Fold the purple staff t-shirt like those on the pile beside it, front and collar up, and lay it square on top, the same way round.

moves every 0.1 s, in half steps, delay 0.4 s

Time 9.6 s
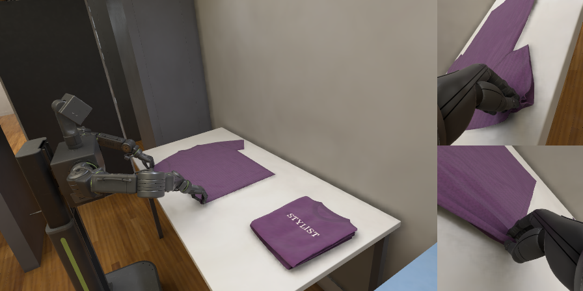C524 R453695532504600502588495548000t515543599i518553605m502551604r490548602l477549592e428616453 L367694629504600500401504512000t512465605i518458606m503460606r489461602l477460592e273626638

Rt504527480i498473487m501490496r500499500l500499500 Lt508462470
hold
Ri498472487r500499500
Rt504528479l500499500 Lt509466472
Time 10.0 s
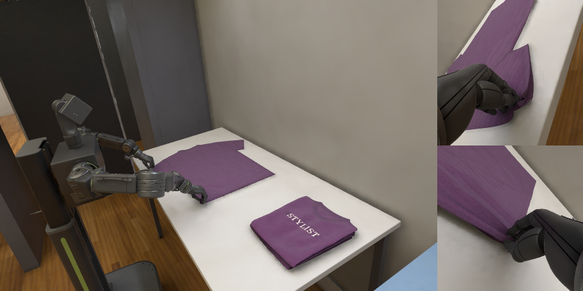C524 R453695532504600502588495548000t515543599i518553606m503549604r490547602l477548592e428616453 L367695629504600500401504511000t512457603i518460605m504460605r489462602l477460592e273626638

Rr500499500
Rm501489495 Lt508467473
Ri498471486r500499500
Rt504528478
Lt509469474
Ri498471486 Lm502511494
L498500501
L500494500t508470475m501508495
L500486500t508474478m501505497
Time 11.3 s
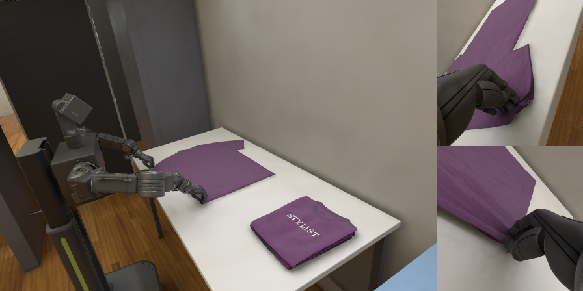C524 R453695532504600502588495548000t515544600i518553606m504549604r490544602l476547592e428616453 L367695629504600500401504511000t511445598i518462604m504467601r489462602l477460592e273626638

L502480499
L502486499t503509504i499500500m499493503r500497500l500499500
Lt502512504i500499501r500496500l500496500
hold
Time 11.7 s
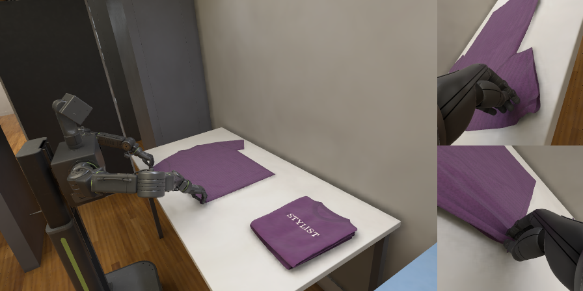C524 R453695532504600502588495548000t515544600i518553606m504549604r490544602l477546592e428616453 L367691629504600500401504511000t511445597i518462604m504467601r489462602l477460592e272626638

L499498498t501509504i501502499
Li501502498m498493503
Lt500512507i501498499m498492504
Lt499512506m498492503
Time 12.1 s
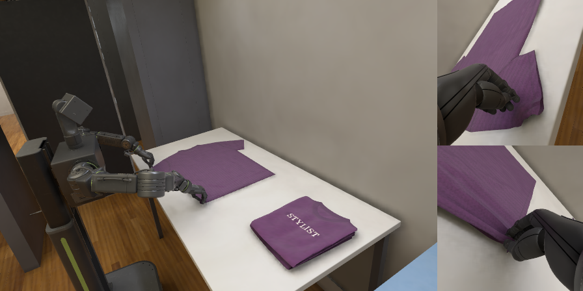C524 R453695532504600502588495548000t515544600i518553606m504549604r490544602l477546592e428616453 L368689630504600500401504511000t511448598i518460605m504467601r489459602l477458592e272626638

Lt499512505
Lt498515505i501496500
Lt499511504i502500499
Lt498515505i502495501m498491503r500495501l499496501
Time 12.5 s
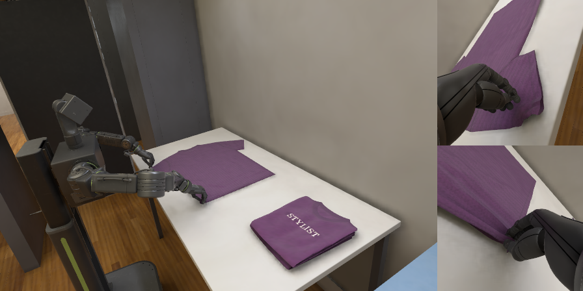C524 R453695532504600502588495548000t515544600i518553606m504549604r490544602l477546592e428616453 L368689630504600500401504511000t512450600i519461603m503464602r489458602l477456592e272626637

Lt497529507i502481504m498479505r499484502l499486502
L496498498t497538506i501467503m497469503r500472501l499476501
L495498497500500497500t498538503i501471501m500471501r499475500l500477499
L493500498t500522499i499482499r500485498l502483498
L492500497t501511498i498493499m501492499r501493498l502491498
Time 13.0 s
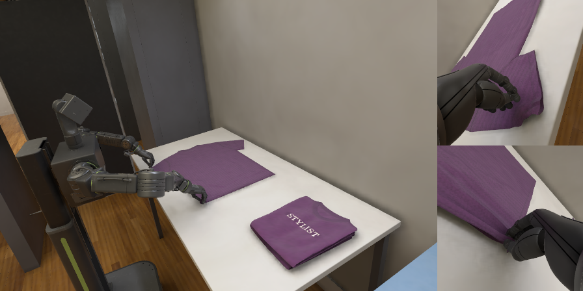C524 R453695532504600502588495548000t515544600i518553606m504549604r490544602l477546592e428616453 L368689630504600500401504511000t512452601i520461602m503461602r489457602l476455592e272626637

L493500498500500497500t502504499m501497500l501495499
L492500497t502501499i498500500m501499500
L492500497499500496500
L490500498
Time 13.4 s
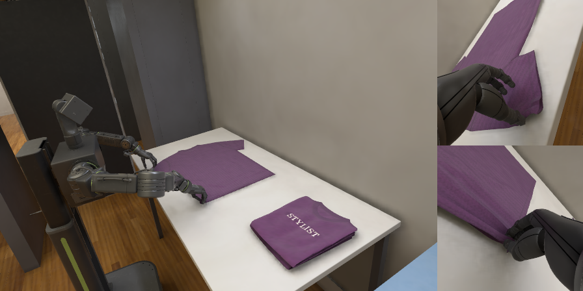C524 R453694532504600502588495548000t515544600i518553606m504549604r490544602l477546592e428616453 L367688629505600500401505511051t509492607i522428605m501429605r488429603l476429593e271626637

L490500498
L490498498500500497500i499500501
L492498497t501500499m501500501
L492498497500500497500
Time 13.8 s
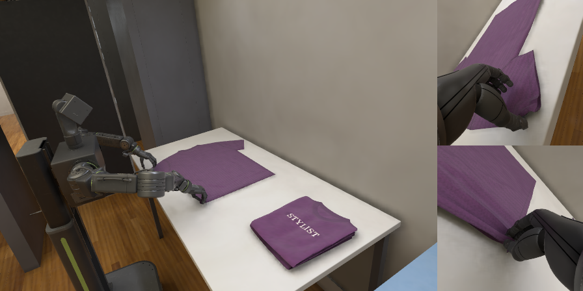C524 R453695532504600502588495548000t515544600i518553606m504549604r490544602l477546592e428616453 L366689629507600500401507511057t511495605i519426604m502426605r490426602l477425592e269626636

L493500498500500497500
L493500498
L493500498500500497500
hold
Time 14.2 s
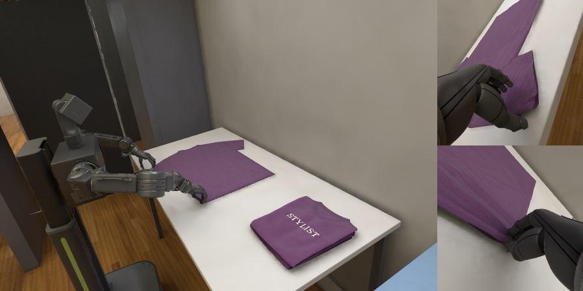C524 R453694532504600502588495548000t515544600i518553606m504549604r490544602l477546592e428616453 L364689629508600499401508511057t512495605i518426605m503426605r490426602l477425592e267626634

L497502497
L499504498
L499510498
L499512498
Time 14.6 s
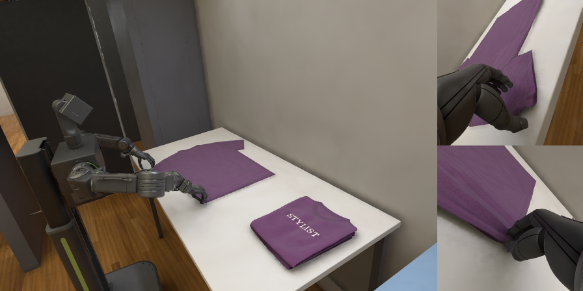C524 R453695532504600502588495548000t515544600i518553606m504549604r490544602l477546592e428616453 L363689629510600499401510511057t512495604i518426605m503426605r490426602l477425592e265626633

L499516498
L500516497
L500516497
L500516497
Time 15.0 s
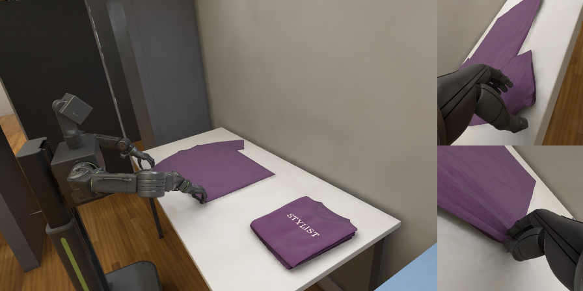C524 R453694532504600502588495548000t515544600i518553606m504549604r490544602l477546592e428616453 L363689629510599499401510511057t512495604i518426605m503426605r490426602l477425592e265626633

L500514500
L500512500
L499508498
hold
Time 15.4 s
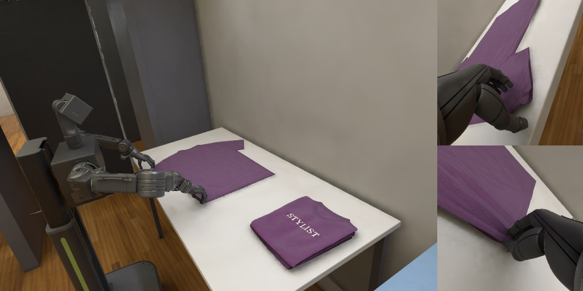C524 R453694532504600502588495548000t515544600i518553606m504549604r490544602l477546592e428616453 L363692629510599499401510511057t512495604i518426605m503426605r490426602l477425592e266626633

hold
Lt501499501
hold
hold
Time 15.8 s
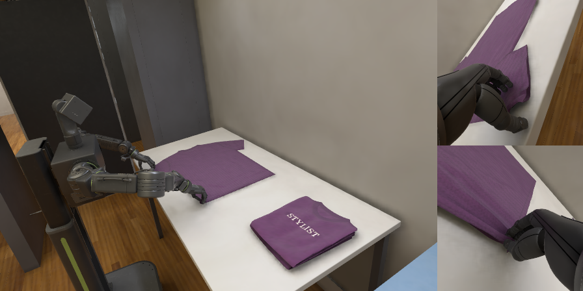C524 R453694532504600502588495548000t515544600i518553606m504549604r490544602l477546592e428616453 L363694629510599499401510511057t512495604i518426605m503426605r490426602l477425592e267626634

L502506499t501498500i500503500m500502500r500502500l500502500
L504506499t501496500i500502500m500501500r500504500l500504500
Lt501489499i499505500m500503499l500503500
L504506499t501485499i499506500m500504499r500505500l500502499
L506506498t502478498i500509499m500505499l499500499
L507506499i500508499m500506500r500504500l499501498
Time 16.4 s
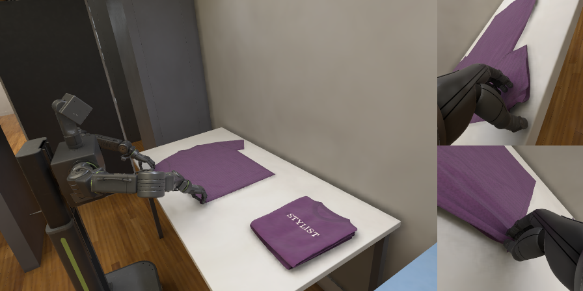C524 R453694532504600502588495548000t515544600i518553606m504549604r490544602l477546592e428616453 L363694629510600499401510511056t512495605i518427605m503427606r490427602l477427592e267626634

L507504499t502483497i500510499m500508500
L507502499t501492499m500508500r500509500l499507498
L506502498t499513503i500497501m500501501r500503500l500501499
L506500498t498513503i500496501m500501501r500503500l500501500
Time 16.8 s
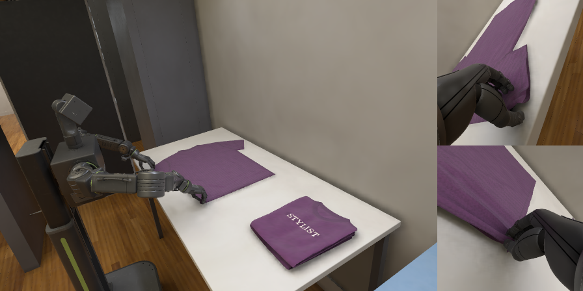C524 R453694532504600502588495548000t515544600i518553606m504549604r490544602l477546592e428616453 L364694629509600499401509511035t513481603i517436605m504432604r490432602l478433594e268626635

Lt498513502
L504504499t499507501i500502500m500503500r500502500l500503500
L504506499t500499500m500501499r500506500l500506500
L504506499t500492499i500506499m500502499
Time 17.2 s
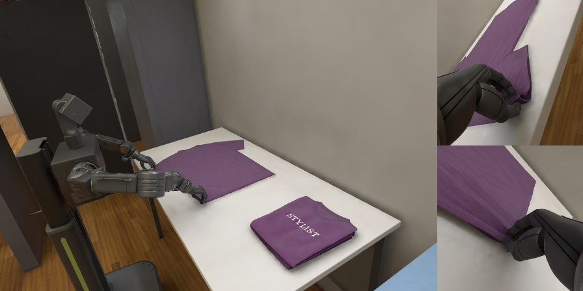C524 R453694532504600502588495548000t515544600i518553606m504549604r490544602l477546592e428616453 L365695629510599499401510511024t514475603i517439605m504438605r490438602l477436592e269626636

L504506499t501484496i500508498m500503499
L507506499t501482495i500509498m500504499l500502500
L507502499t501487495i500507498m500505499r500502500l500502500
L506500498i500506499m500504500r500503500l500503500
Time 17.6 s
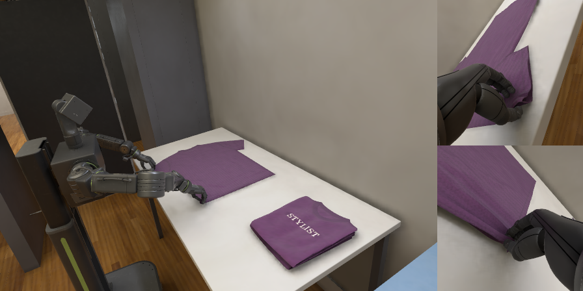C524 R453694532504600502588495548000t515544600i518554606m504549605r490544602l477546592e428616453 L366695629510599499401510511025t513478604i517440605m504440605r490442602l477440592e270626636

L504500499t501495499i500506499m500504500r500504500l500503500
L504500499l500503500e509490508
Lt501494498i500506498m500503499r500503500l500503500
Lr500503500l500503500
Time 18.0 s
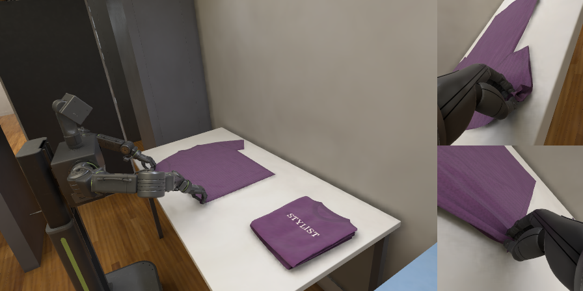C524 R453694532504600502588495548000t515544600i518553606m504549604r490544602l477546592e428616453 L367695629510599499401510511002t514461599i517448603m504445604r490445602l477443592e271626637

Lt500497499i500505499m500502500
Lt500499500i499504499m500501500
Lt500501501i499503500m500500501
L500502497t500502502i500502500l500501500
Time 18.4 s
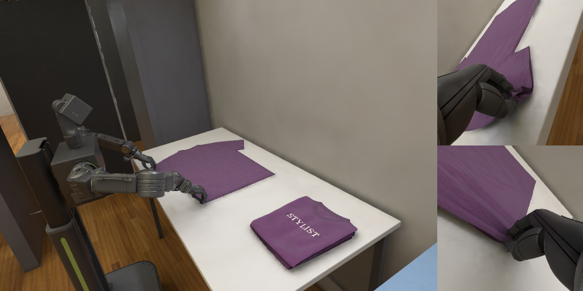C524 R453694532504600502588495548000t515544600i518553606m504549604r490544602l477546592e428616453 L367695629510599499401510511000t514461600i518449604m504448604r490449602l477447592e272625638

Lt500504502i500501500r500501500
Lt500504502l500502500
Lr500502500
Lt499503501i500499501
Lt499504501m500499501
hold
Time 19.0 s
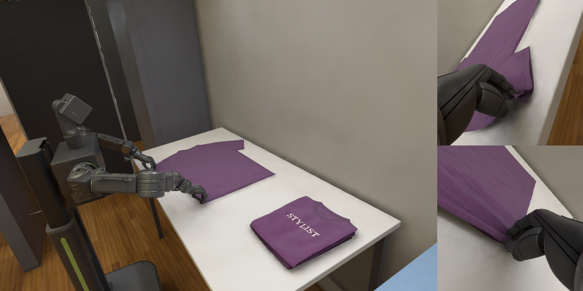C524 R453694532504600502588495548000t515544600i518553606m504549604r490544602l477546592e428616453 L368695628510599499401510511002t513464602i517450604m504448604r490451602l477449592e272625638

Rt503523484i498474489m500490496 L500502500t500498499i500502499m500501500
Rt502520488i498477490m500492496 L502502499t501490497i500505498m500503499
Rt501517491i498478492m501493497 Lt502484494i500508497m500504499
Rt501515492i498480492m501494497r500499500 L502502499t502486494
Rt501513493i499480493 Li500508498m500504499r500501500l500501500
Rt501512493i500481493 Lt502486494
Rt500512494m501495498 Li499509497l500501500
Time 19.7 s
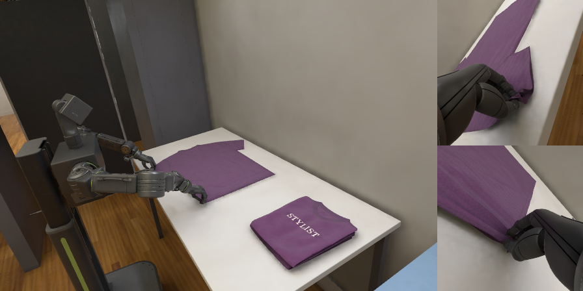C524 R453694532504600502588495548000t515543600i519553606m503549605r490544602l477546592e428616453 L368695628510599499401510511001t513464602i517451604m504449604r490453602l477451592e273625638

Rt499511495i498482494 Lm500504499r500501500l500501500
R499506498 L500500500i499509497l500501500
R502504499t500510495 L503496500
R503500500500500503500l500499500 L508486503498498501500t502485493l500501500
R504494502i498483494 L514474507498496501500m500504498r500501500
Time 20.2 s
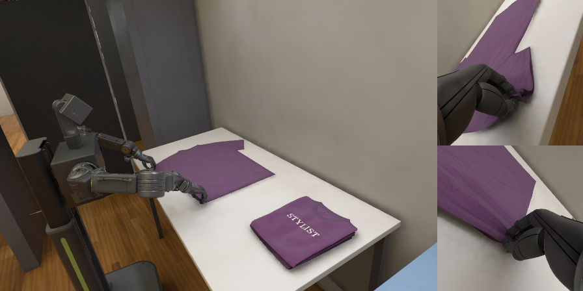C524 R453694532504600502588495548000t516543600i518554607m503549605r490543602l477546592e428616453 L368695628511599499401511511000t513463603i518451605m503450604r490454602l477452592e273625638

R507488502498500504500 L522458510500494500500i500510496
R508482503 L526446512500494500500
R511476504498502504500t499510495 L533436516501494502500
R514472507498500504500 L538430519501492502500
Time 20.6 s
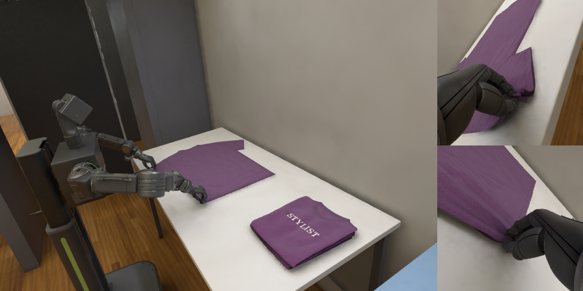C524 R454694532504600502588496548000t516543601i519553607m503549605r490543602l477545592e428616453 L369694629510599499401510511000t513463603i517451605m503451605r490454602l476453592e273625638

R517470507497500505500 L544426523501490502500
R518468508497500505500 L547424523500488500500
R519468507497500505500 L549422526498488501500
R518468508497500505500 L552424526498488501500
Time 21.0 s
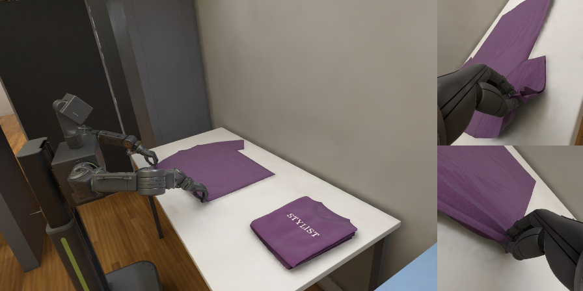C524 R455692533502600501588498547000t516543601i519553607m503548605r490543602l477545592e428614453 L373686631509600499401509508000t513463603i518451605m503451604r490455602l476453592e274624639

R519470510497500505500e502476517 L554428528500488503500
R519472510497500505500e502476520 L555434526501488502500
R521476508497500505500e502478520 L556440528501488502500
R521478508498500507500 L556446528500488500500
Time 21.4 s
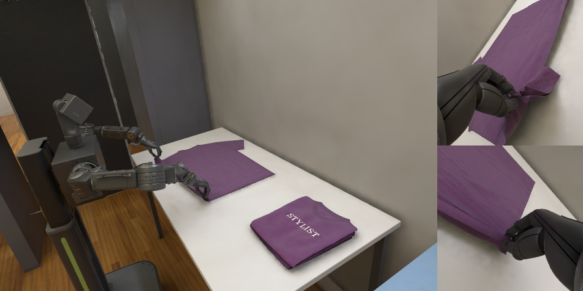C524 R458687535498600499588502547000t516543601i519553607m503548605r490543602l477545592e428611455 L381673636508600499400508501000t513463603i518451605m503451604r490455602l476453592e279623642

R521478508498500507500 L555450529500488500500
R521480508497500505500 L554456528500488500500
R519484510497500505500 L554464528501488502500
R519486510497500505500 L555470526501488502500
